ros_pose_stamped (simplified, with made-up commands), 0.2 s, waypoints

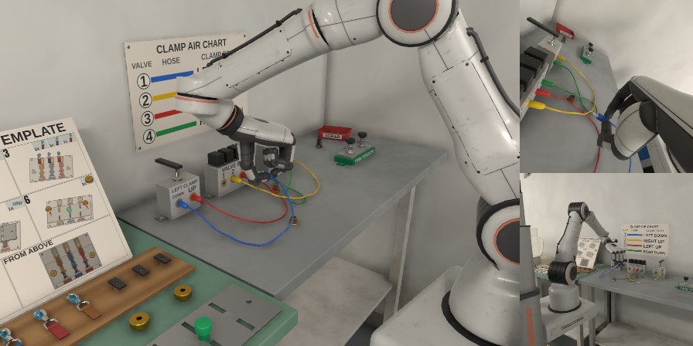R 571 32 84, -4 -20 -98, -20 -96 20, 0, tips 24 54 153, 26 80 155, 9 64 89, -14 61 79, -31 59 72. Base. Camera -99 674 479, 69 -62 -38, -67 -74 0
pose: {position: {x: 0.5712, y: 0.0319, z: 0.0838}, orientation: {x: 0.990, y: -0.100, z: -0.010, w: 0.101}}
gripper: {position: 0.0000}
thumb: {thumb_x: 0.0242, thumb_y: 0.0539, thumb_z: 0.1532}
index: {index_x: 0.0260, index_y: 0.0801, index_z: 0.1553}
middle: {middle_x: 0.0090, middle_y: 0.0639, middle_z: 0.0891}
ring: {ring_x: -0.0140, ring_y: 0.0614, ring_z: 0.0794}
little: {little_x: -0.0309, little_y: 0.0594, little_z: 0.0720}
base: {forward: 0.0000, left: 0.0000, turn_left: 0.000}

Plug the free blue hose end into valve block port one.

pose: {position: {x: 0.6049, y: 0.0487, z: 0.0780}, orientation: {x: 0.993, y: 0.008, z: 0.009, w: 0.118}}
thumb: {thumb_x: 0.0287, thumb_y: 0.0795, thumb_z: 0.1379}
index: {index_x: 0.0321, index_y: 0.0551, index_z: 0.1384}
middle: {middle_x: 0.0090, middle_y: 0.0639, middle_z: 0.0890}
ring: {ring_x: -0.0142, ring_y: 0.0618, ring_z: 0.0790}
little: {little_x: -0.0303, little_y: 0.0594, little_z: 0.0720}
base: {forward: 0.0001, left: 0.0000, turn_left: 0.000}
